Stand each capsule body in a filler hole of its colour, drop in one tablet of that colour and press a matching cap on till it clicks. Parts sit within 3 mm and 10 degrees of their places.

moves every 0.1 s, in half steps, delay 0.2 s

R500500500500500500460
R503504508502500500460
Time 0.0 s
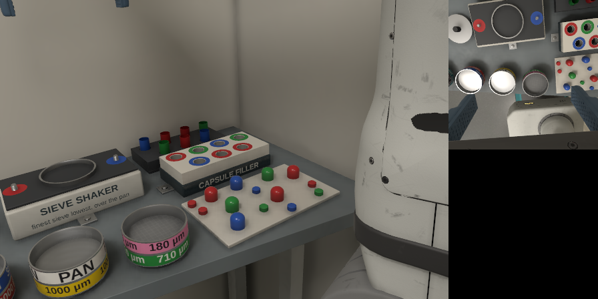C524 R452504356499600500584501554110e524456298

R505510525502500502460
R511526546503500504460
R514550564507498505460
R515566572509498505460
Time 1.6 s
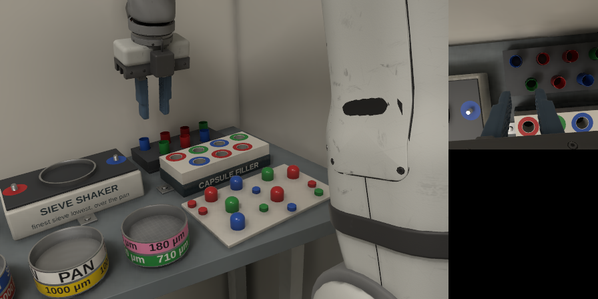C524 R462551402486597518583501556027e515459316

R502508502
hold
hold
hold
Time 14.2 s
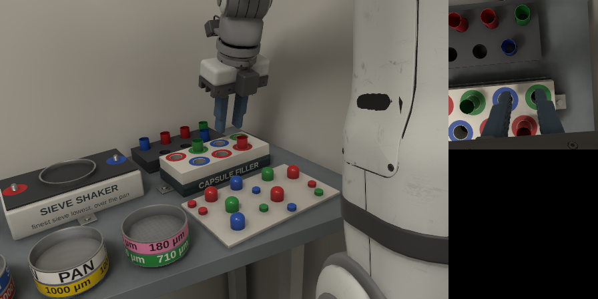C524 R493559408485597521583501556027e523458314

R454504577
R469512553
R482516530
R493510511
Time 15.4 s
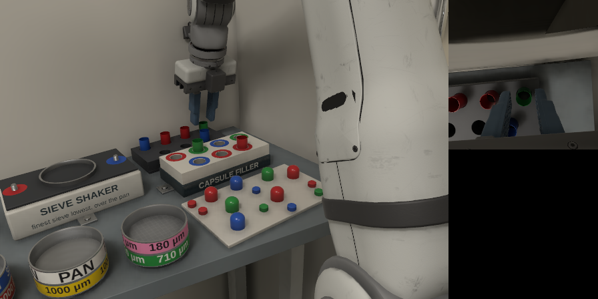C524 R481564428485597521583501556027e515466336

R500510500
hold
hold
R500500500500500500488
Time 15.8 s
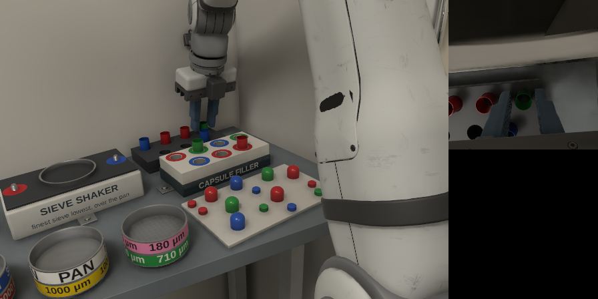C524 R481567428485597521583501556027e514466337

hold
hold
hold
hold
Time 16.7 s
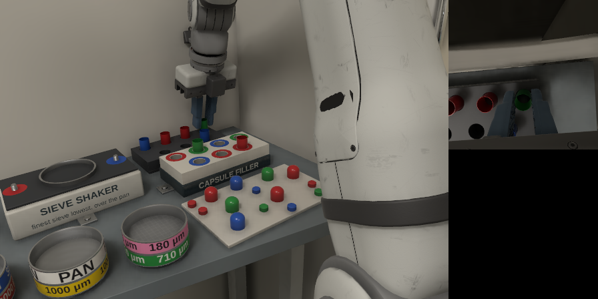C524 R481564428485597521583501556018e514466337

R544456451
R561472429
R566492421
R559508431
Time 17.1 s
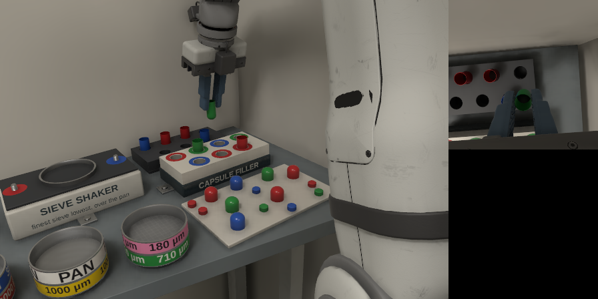C524 R489553418484596521583501556018e520460323

R540518453
R524518473
R509512489
hold
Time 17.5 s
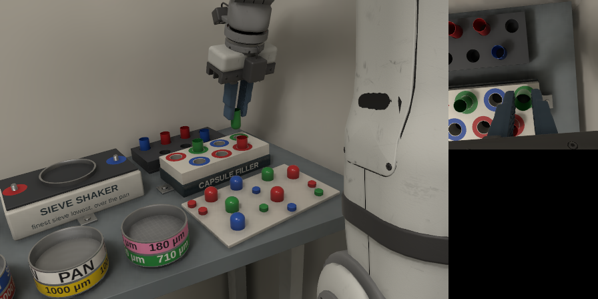C524 R498555408485596521583501556018e524458313

hold
R500504500
R500510500
R500518500
R500520500
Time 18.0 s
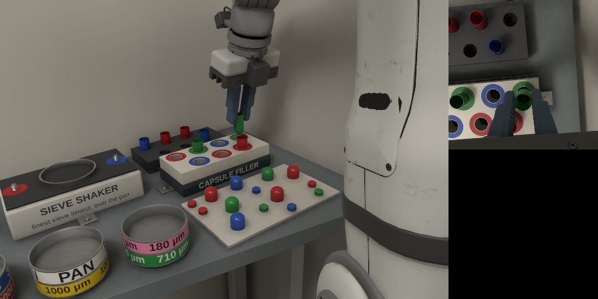C524 R499556407485597521583501556018e524458313

R500522500
R500520500
R500516500
R500510500
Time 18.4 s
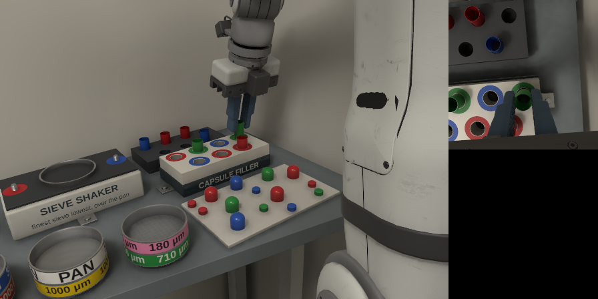C524 R499561407485597521583501556018e523458316

R500506500
hold
hold
R500500500500500500510
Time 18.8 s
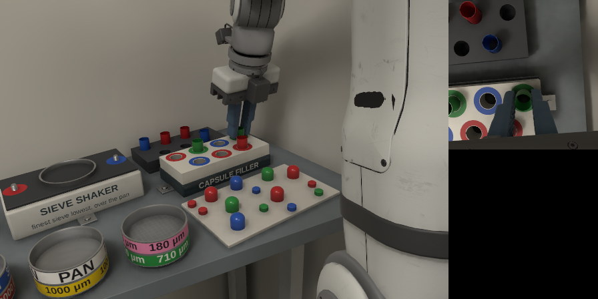C524 R499563407485597521583501556018e523458317

R500500500500500500509
hold
hold
hold
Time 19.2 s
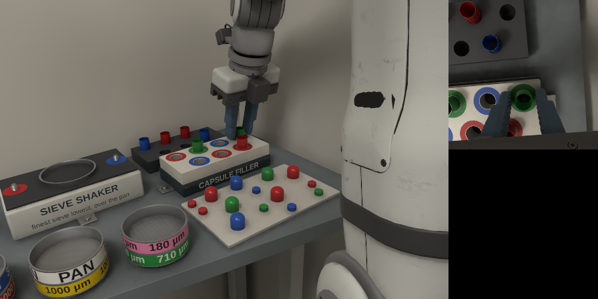C524 R499563407485597521583501556027e523459317

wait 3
R498482500
R496466501
R485456508
R470458518
R450476528
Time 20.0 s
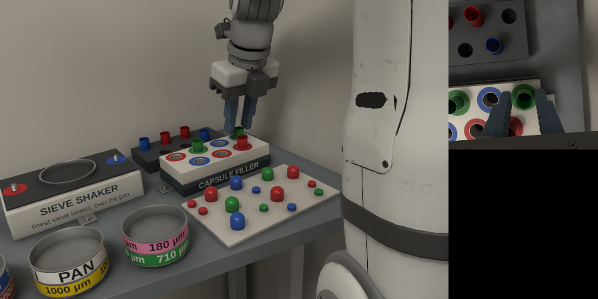C524 R498558407485596521583501556027e523458314

R439500535
R441522535
R454532527
R472532515
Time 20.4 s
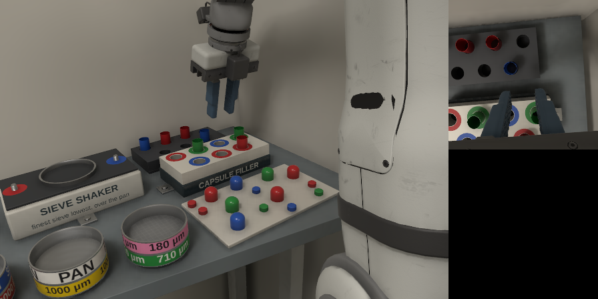C524 R487555414485597521583501556027e519460322

R487524506
R496512501
R500504500
hold
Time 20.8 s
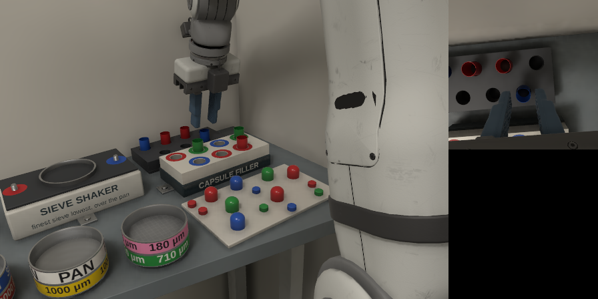C524 R482561417485597521583501556027e517461326

hold
R500508500
R500518500
R500524500
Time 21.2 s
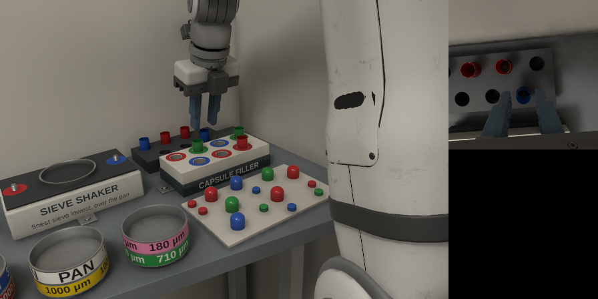C524 R482562417485597521583501556027e517462326

R500522500
R500516500
R500510500
hold
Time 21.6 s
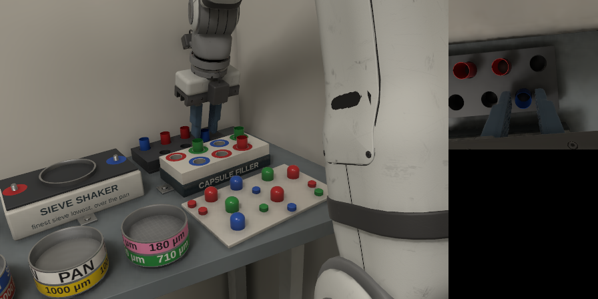C524 R482566417485597521583501556027e516462328

hold
R500500500500500500488
hold
hold
hold
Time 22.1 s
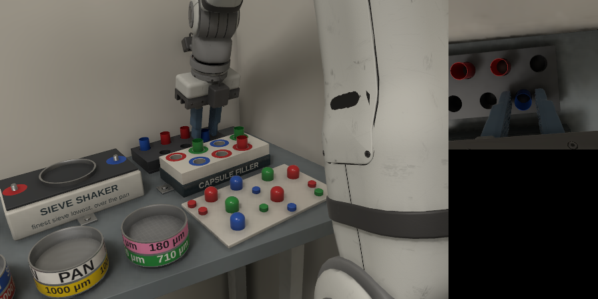C524 R482567417485597521583501556027e516462329

hold
hold
R500478500
R502454498
R505426493
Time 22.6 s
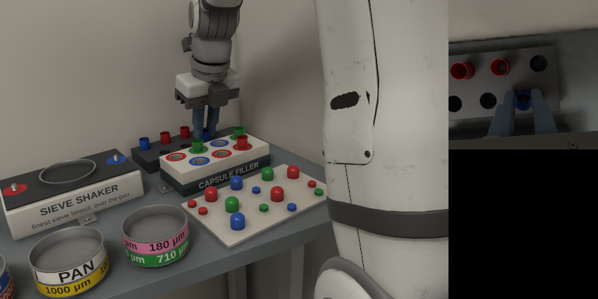C524 R482567417485597521583501556018e516463329

R508416483
R517432464
R525462447
R530502439
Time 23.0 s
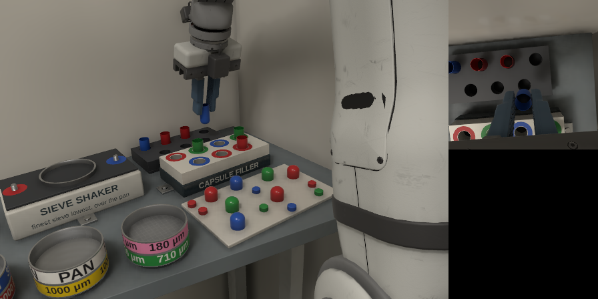C524 R483551414485596521583501556018e519460322

R529528443
R519536462
R508530481
R503518494
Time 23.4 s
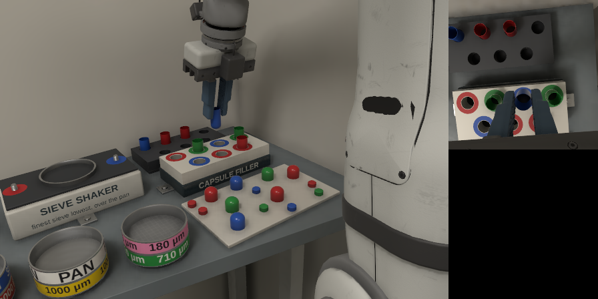C524 R489553402484596521583501556018e523457309

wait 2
R500500500
hold
R500504500
R500510500
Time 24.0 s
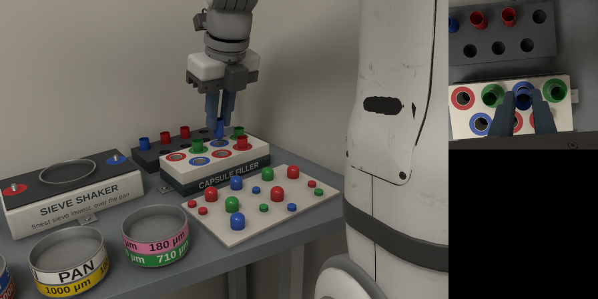C524 R490556401485597521583501556018e523457309

R500518500
R500520500
R500522500
R500520500
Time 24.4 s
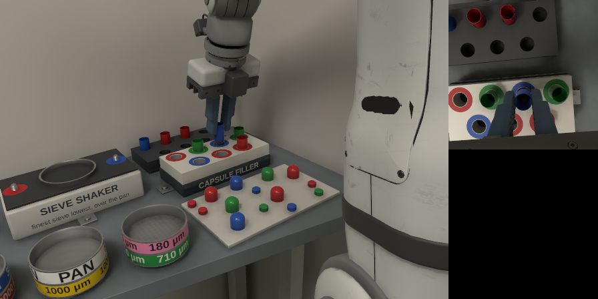C524 R490559401485597521583501556018e522457311

R500516500
R500510500
hold
hold
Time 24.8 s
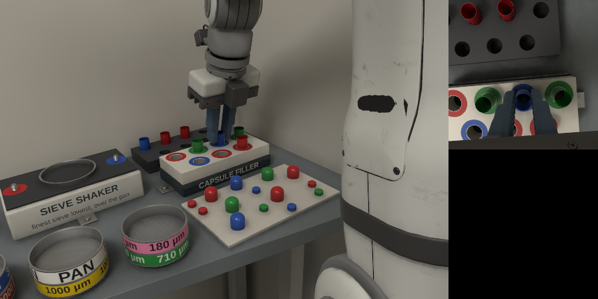C524 R490562401485597521583501556018e522458312

hold
R500500500500500500509
hold
hold
hold
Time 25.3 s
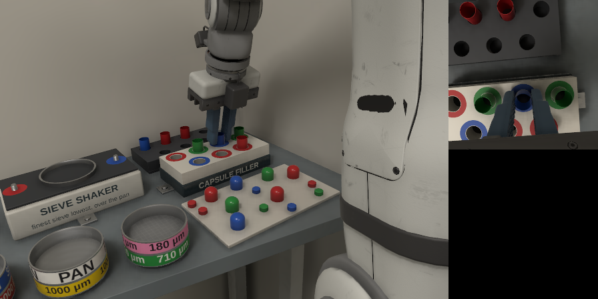C524 R490563401485597521583501556023e522458313

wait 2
R498482502
R493466507
R479460526
R462468546
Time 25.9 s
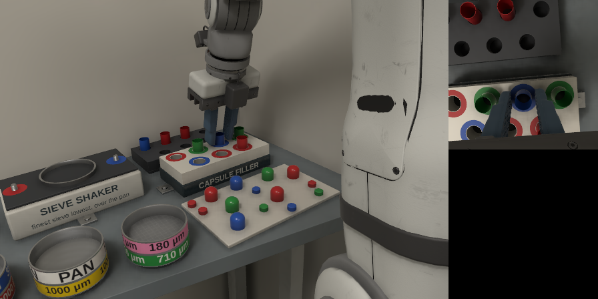C524 R489560401485597521583501556027e522458311

R446484564
R439500571
R444516566
R453526553
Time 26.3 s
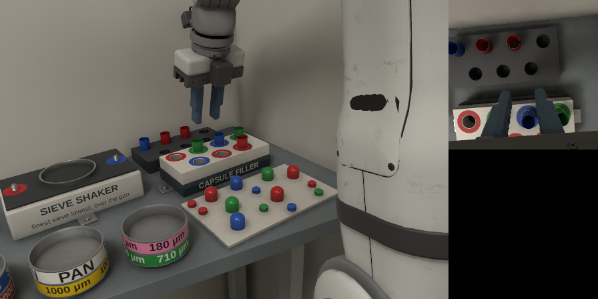C524 R480555412485597521583501556027e517460322

R472526533
R486522518
R495510507
hold
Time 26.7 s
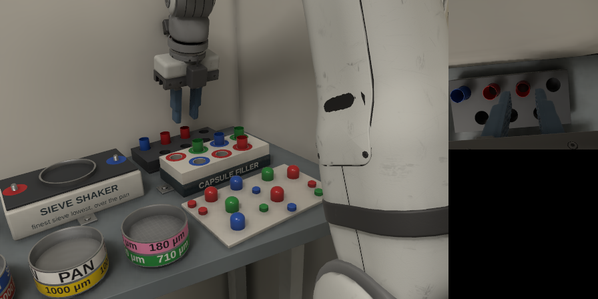C524 R472560421485597521583501556027e513464332

hold
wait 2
R500510498
R500518498
R500524500
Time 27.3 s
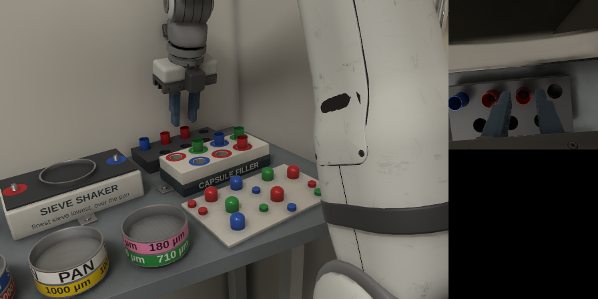C524 R472561422485597521583501556027e512464332

R500522500
R500518500
R500510500
R500504500
